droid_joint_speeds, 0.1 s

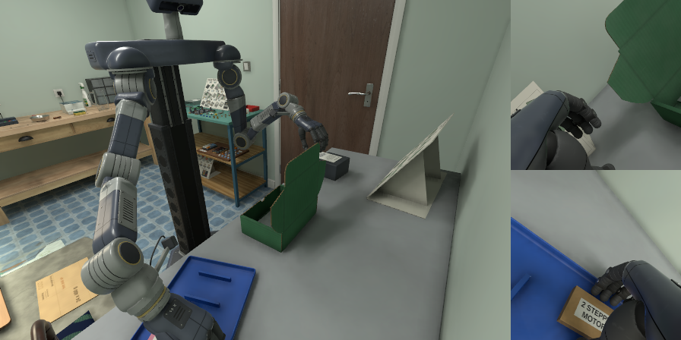R joints 44 57 -36 27 63 -59 -63, 615 -465 799, 0 0 -100, 92 38 0, 56, tips 15 11 125, 21 82 125, 4 82 125, -12 83 121, -27 85 109. L joints 47 13 -34 116 34 -74 -25, 499 207 958, 32 -12 -94, -87 34 -35, 47, tips 15 -16 124, 21 -78 125, 4 -78 126, -12 -78 121, -27 -80 109. Torso joints 598. Base. Camera 883 -583 1305, -58 68 -44, 77 63 -5

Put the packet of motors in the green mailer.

[0.00, 0.00, 0.00, 0.00, 0.00, 0.00, 0.00, 0.42, 0.001, -0.002, -0.010, 0.000, 0.000, 0.000, 0.000, 0.000, 0.000, 0.000, 0.000, 0.000, 0.000, 0.000, 0.000, 0.00, 0.00, 0.00, 0.00, 0.00, 0.00, 0.00, 0.51, 0.000, 0.000, 0.000, 0.000, 0.000, 0.000, 0.000, 0.000, 0.000, 0.000, 0.000, 0.000, 0.000, 0.000, 0.000, 0.000, 0.000, 0.000, 0.00]
